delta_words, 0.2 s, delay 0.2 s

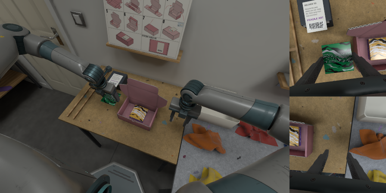R 183 649 298, 0 100 0, 92 0 -40, 60. L -206 680 473, 7 98 19, 93 1 -36, 94. Base. Camera 791, 1 82 58, 100 -1 0

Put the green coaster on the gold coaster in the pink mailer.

R right 1 near 1 L right 124 down 1 near 49 cw 1 close 9 B500500500
